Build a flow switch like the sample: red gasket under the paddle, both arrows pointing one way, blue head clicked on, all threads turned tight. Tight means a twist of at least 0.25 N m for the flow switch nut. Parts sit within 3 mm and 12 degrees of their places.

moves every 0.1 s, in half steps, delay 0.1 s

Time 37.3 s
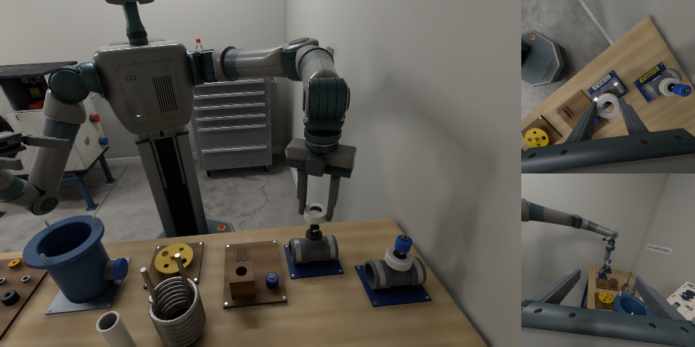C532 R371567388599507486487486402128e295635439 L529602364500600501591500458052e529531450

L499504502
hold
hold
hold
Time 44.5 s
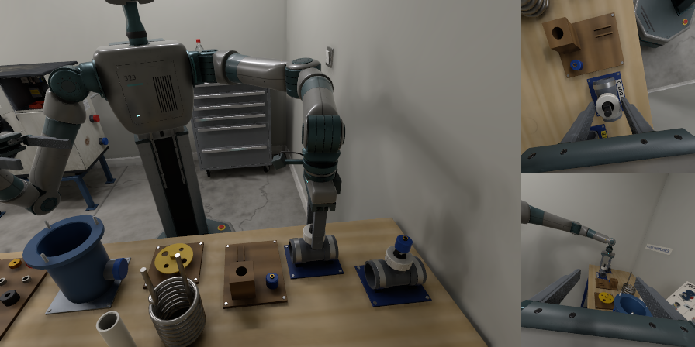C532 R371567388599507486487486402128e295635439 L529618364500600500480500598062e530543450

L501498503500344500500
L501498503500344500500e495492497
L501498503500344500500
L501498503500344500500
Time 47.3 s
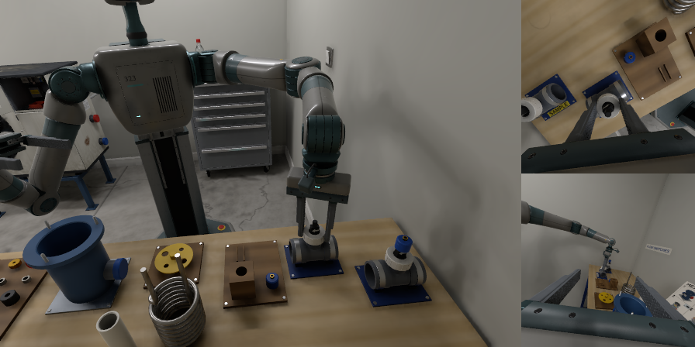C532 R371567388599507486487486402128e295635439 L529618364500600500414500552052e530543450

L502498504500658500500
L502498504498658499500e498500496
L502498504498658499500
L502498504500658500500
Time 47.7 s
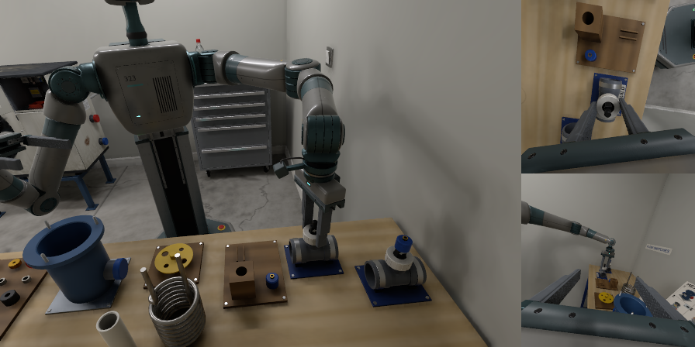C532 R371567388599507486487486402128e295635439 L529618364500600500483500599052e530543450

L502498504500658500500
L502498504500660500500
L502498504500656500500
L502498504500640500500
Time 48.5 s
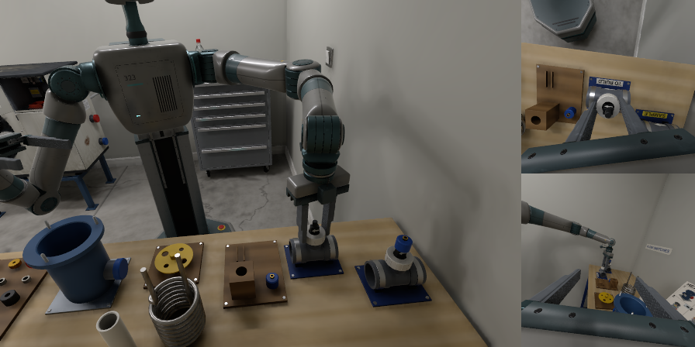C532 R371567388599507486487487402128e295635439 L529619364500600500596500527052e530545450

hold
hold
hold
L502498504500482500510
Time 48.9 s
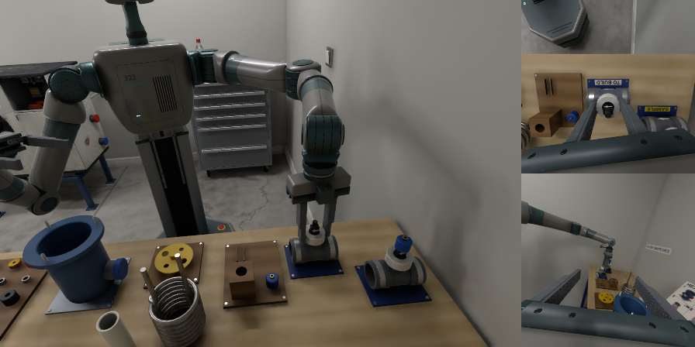C532 R371567388599507486487486402128e295635439 L529619364500600500597500523052e530545450

L501498503500460500500
L501498503500420500500
L499498502500386500500
L499498502500362500500
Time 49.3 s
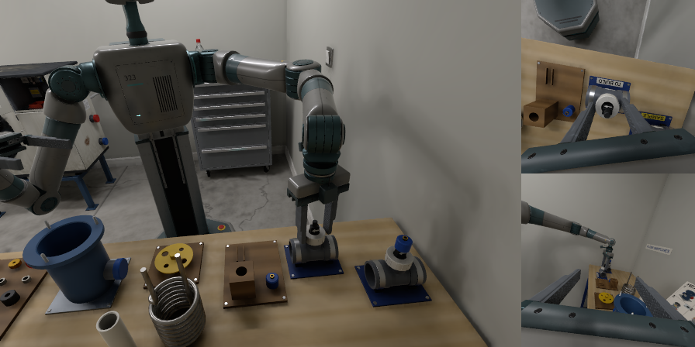C532 R371567388599507486487486402128e295635439 L529619365500600500584500554062e530545450

L499498502500350500500e498496496
L501498503498346499500
L501498503498344499500
L501498503500344500500
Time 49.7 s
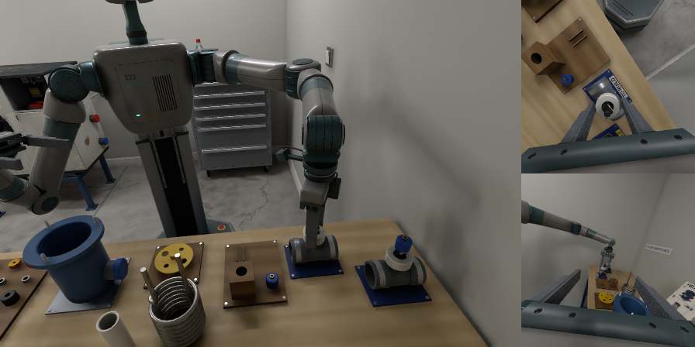C532 R371567388599507486487486402128e296634440 L529619365501600500508500600062e530544450

L499498502499344502500
L499498502499344502500
L499498502499346502500
Re499500497 L500498504500346500500e496494495
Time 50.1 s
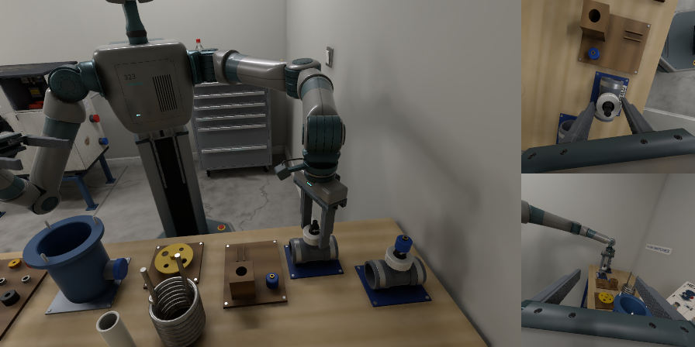C532 R371567388599507486487486402128e296634440 L529619364500600500438500579062e530544450

L500498504500346500500
L501498503500344500500
L499498502500344500500
L499498502500344500500
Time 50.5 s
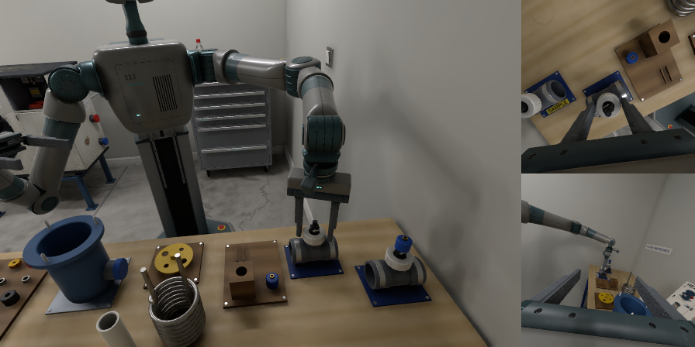C532 R371567388599507486487486402128e295634440 L529619365500600500400500506062e530543450

L499498502500344500500
L501498503500344500500
L501498503500344500500
L501498503500344500500e494494494
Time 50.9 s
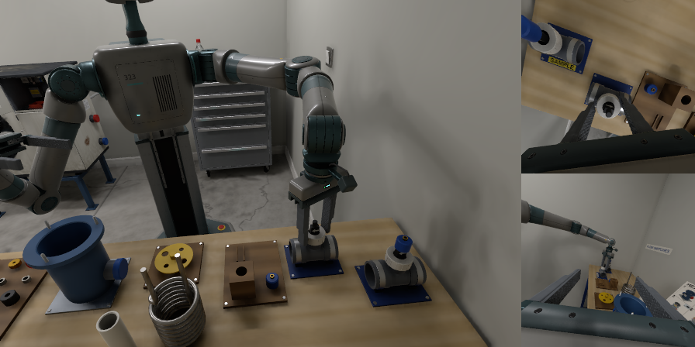C532 R371567388599507486487486402128e295634440 L529619364500600500429500429062e530542450

L501498503500344500500
L499498502500348500500
L498498503500368500500
L498498503500396500487
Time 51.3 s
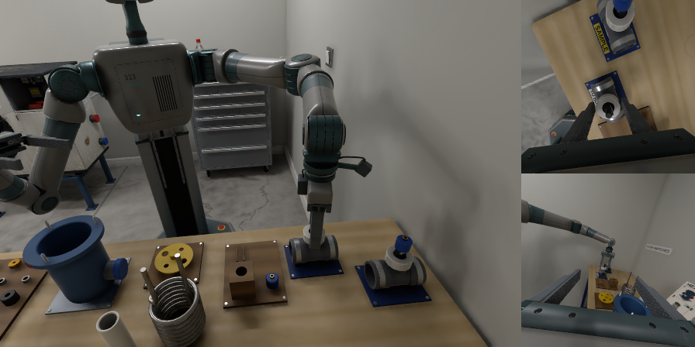C532 R371567388599507486487486402128e295634440 L529619364500600500503500400062e530541450

L501498503500444500500
L501498503500492500500
L501498503500554500500
L501498503500604500496
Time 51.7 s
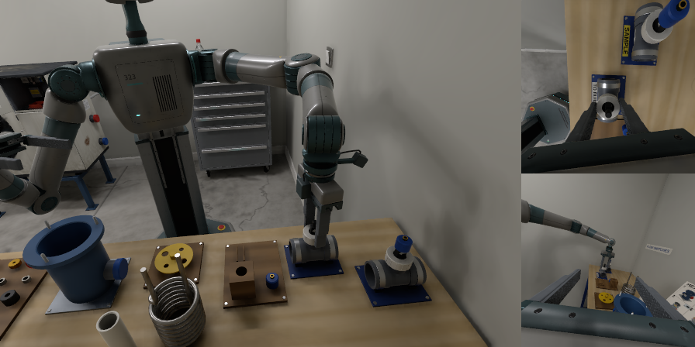C532 R371567388599507486487486402128e295634440 L529619364500600500513500401052e530541450

L501498503500638500500
L501498503500652500500
L501498503500656500500
L501498503498658499500
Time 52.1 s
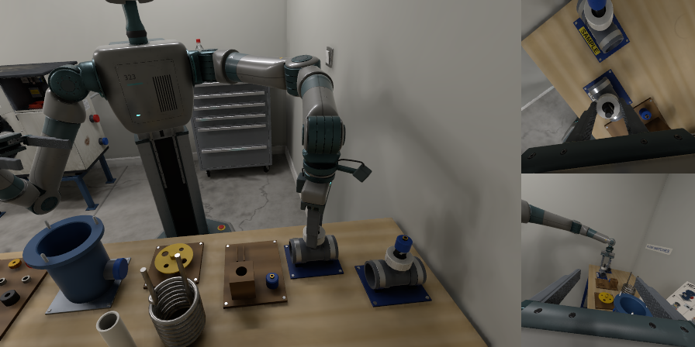C532 R371567388599507486487486402128e295634440 L529619364500600500446500416052e530542449

L501498503498658499500
Re499500497 L501498506498658499500e498502496
L501498506500658500500
L501498506500660500500
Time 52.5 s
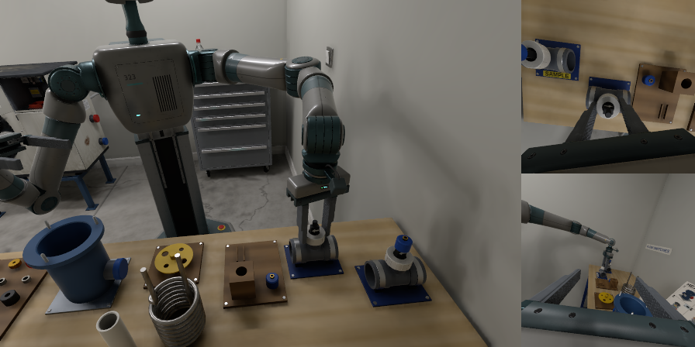C532 R371567388599507486487486402128e295634440 L529619364500600500401500486052e530542450

L501498506500660500500
L502498504500660500500
L502498504500658500500
L502498504500658500500
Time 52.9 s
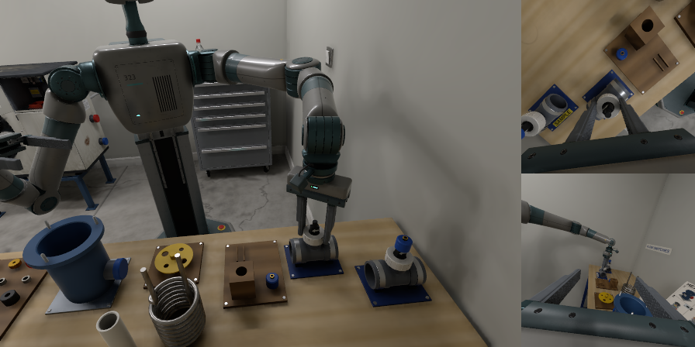C532 R371567388599507486487486402128e295634440 L529619364500600500433500574052e530543450

L502498504498658499500
L502498504498658499500
L502498504498658499500
L502498504498658499500
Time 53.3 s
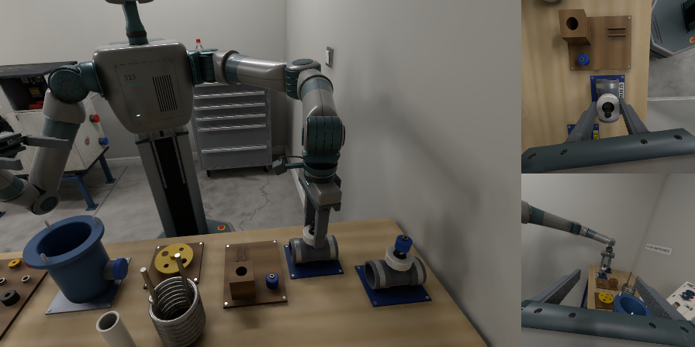C532 R371567388599507486487487402128e295634440 L529619364500600500502500600052e530544450

L502498504498660499500
L502498504498656499500
L502498504498640499500
L502498504500616500500
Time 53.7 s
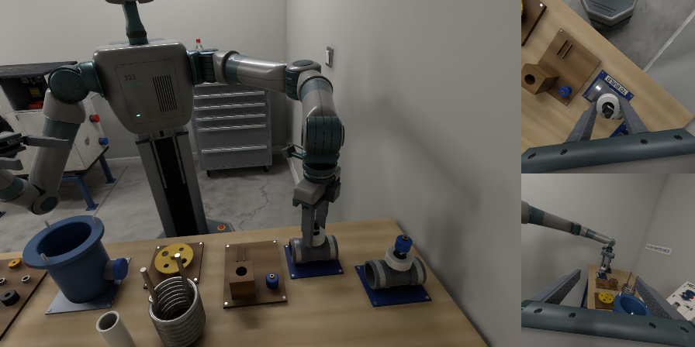C532 R371567388599507486487486402128e295634440 L529619364500600500581500559052e530545450

L502498504500578500500
hold
hold
hold
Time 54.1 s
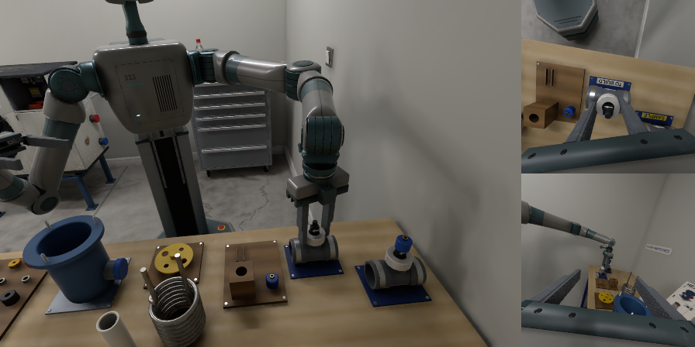C532 R371567388599507486487486402128e295634440 L529619364500600500593500537052e530545450

hold
hold
L502498504500482500510
L502498504500460500500e496496495
L501498503500420500500
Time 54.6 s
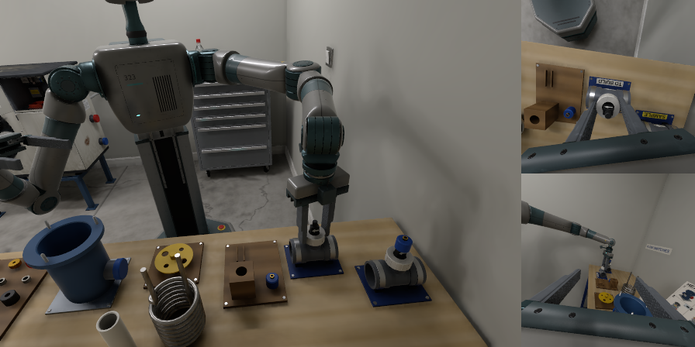C532 R371567388599507486487486402128e295635440 L529619365500600500592500539062e530545450

L499498502500386500500
L499498502500362500500
L499498502500350500500
L499498502498346499500
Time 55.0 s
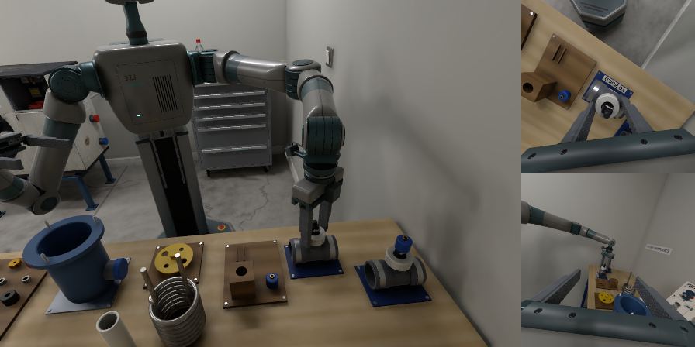C532 R371567388599507486487486402128e295635440 L529619365500600500554500584062e530544450

L499498502498344499500
Re499500497 L499498502497344501500e498494496
L501498503499344502500
L501498503499344502500
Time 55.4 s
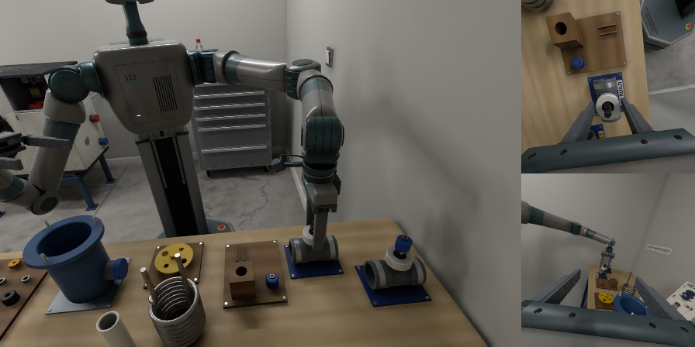C532 R371567388599507486487486402128e295635440 L529619364500600500473500596062e530544450

L501498503500344500500
L499496502500346500500
L499498502500346500500
L500498504500346500500
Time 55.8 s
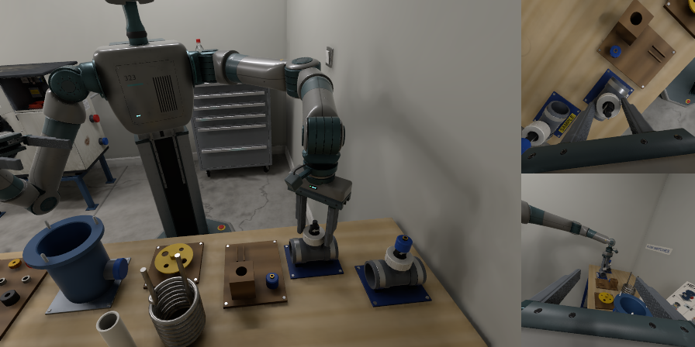C532 R371567388599507486487486402128e295635440 L529619364500600500406500534062e530543449

L500498504500344500500
L501498503500344500500
L501498503500344500500
L501498503500344500500e495494497
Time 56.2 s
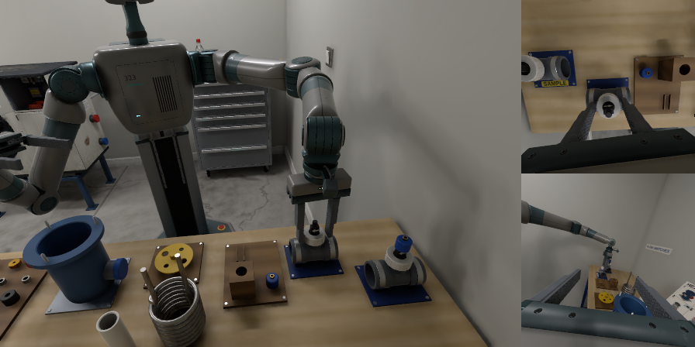C532 R371567388599507486487486402128e295635440 L529619364500600500408500462062e530543449

L499498502500344500500
L501498503498344499500
L499498502500344500500
L500498504500348500500
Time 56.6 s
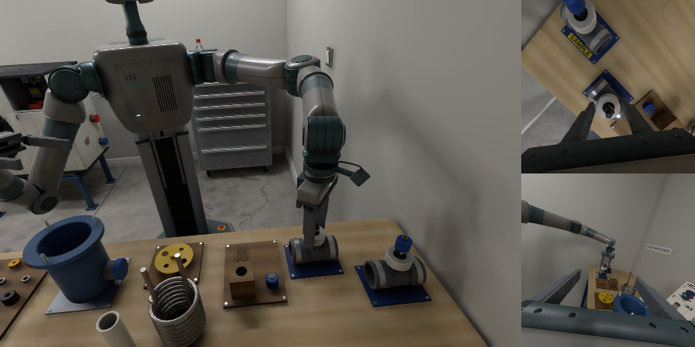C532 R371567388599507486487486402128e295634440 L529619364500600500467500405062e530541450

L500498504500368500500
L501498503500396500485
L501498503500442500500
L499498502500492500500
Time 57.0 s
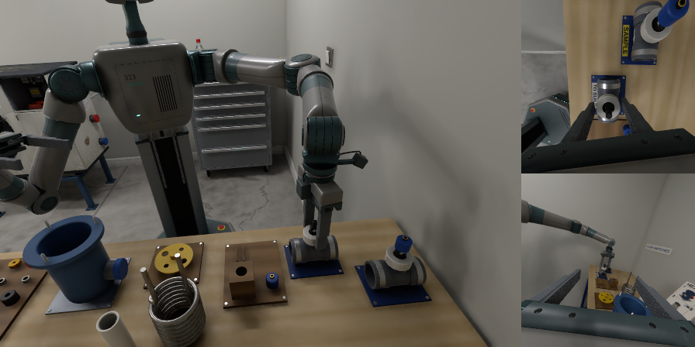C532 R371567388599507486487486402128e295634440 L529619364500600500535500407052e530541450

L499498502500554500500
L499498502500604500500
L499498502500638500493
L500498504500652500504
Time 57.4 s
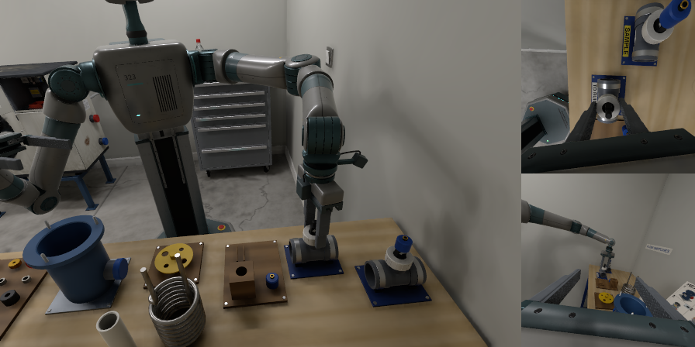C532 R371567388599507486487486402128e295634440 L529619364500600500509500400052e530542450

Re499500497 L500498504500658500500e496502495
L500498504500658500500
L500498504500658500500
L500498504500658500500
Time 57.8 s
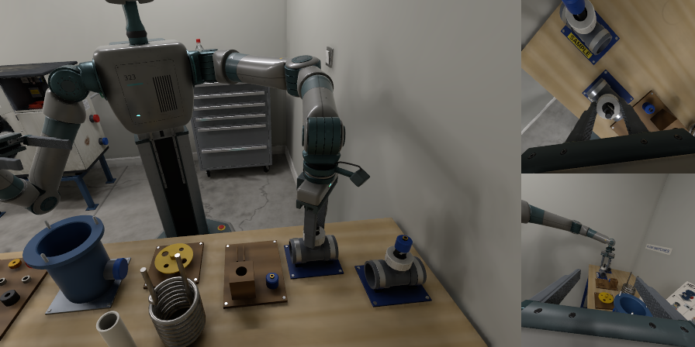C532 R371567388599507486487486402128e295634440 L529619364500600500431500427052e530542449

L500498504500660500500
L501498506500660500500
L501498506500660500500
L501496506500658500500
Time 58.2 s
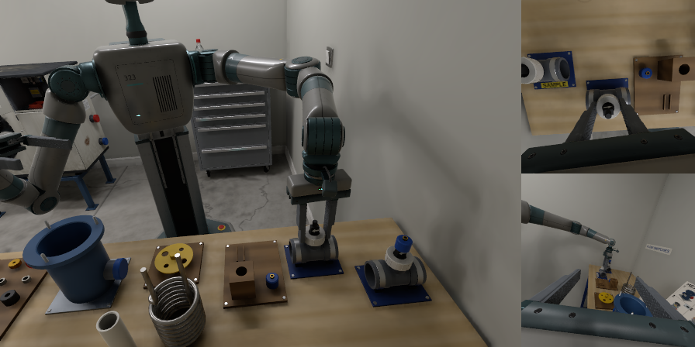C532 R371567388599507486487486402128e295634440 L529619364500600500400500505052e530543449

L501496506500658500500
L501496506500658500500
L503496507500658500500
L504496505500658500500
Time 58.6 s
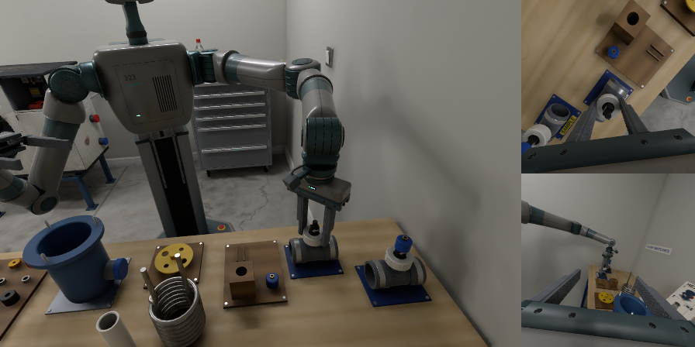C532 R371567388599507486487487402128e295634440 L528620364500600500448500585052e530544450

L504496505500658500500
L504496505500658500500
L504496505500660500500
L505496503500656500500
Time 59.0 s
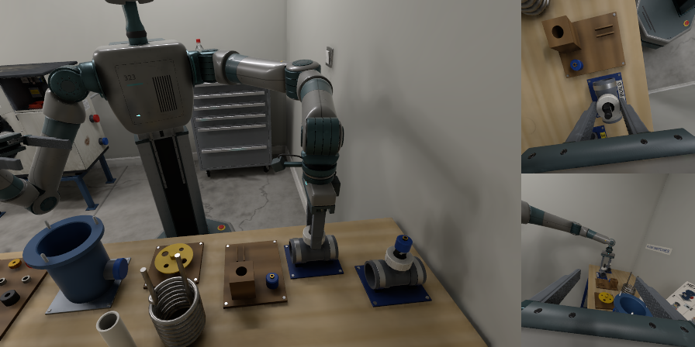C532 R371567388599507486487486402128e295634440 L528620364500600500530500595052e530545450

L505496503498640499500
L503496502498616499500e498498496
L501496506500580500500
L501498506500546500500
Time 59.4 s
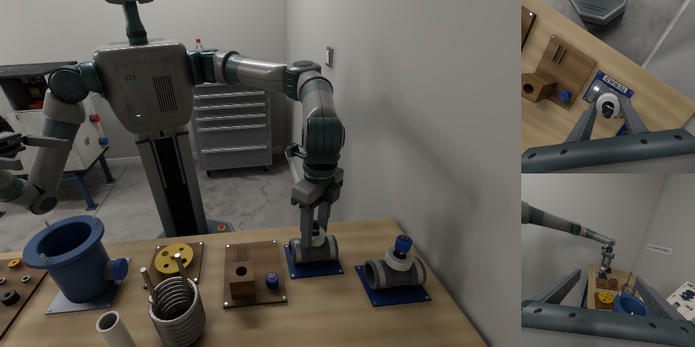C532 R371567387599507486487487402128e295634440 L529620364500600500580500560052e530545450

hold
L502498504
hold
hold
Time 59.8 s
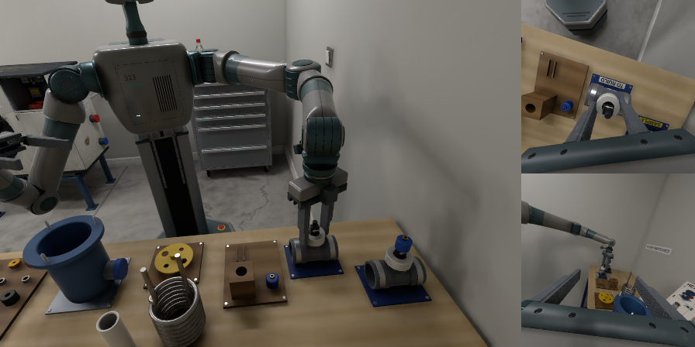C532 R371567388599507486487486402128e295634440 L529619364500600500586500550052e530545450

L502498504500504500512
hold
hold
hold
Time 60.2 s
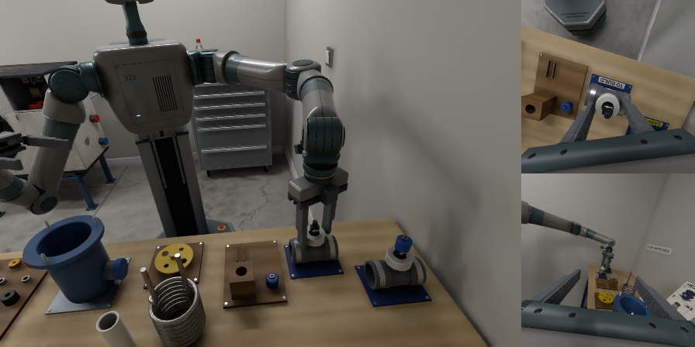C532 R371567388599507486487486402128e295634440 L529619364500600500587500549064e530545450

L498496503500496500500
L498492503503488502500
L497484505507472504500
L497474505511452509500
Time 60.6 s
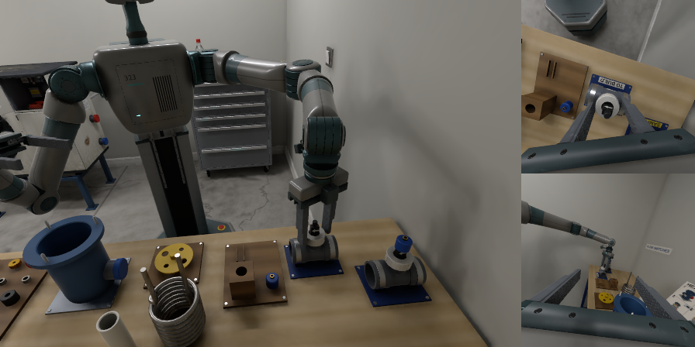C532 R371567388599507486487486402128e295634440 L529619365499600501585500553064e530544449

L492466505515430514500
L488464504517416518500
L477470502517406522500
L468480499514402526500
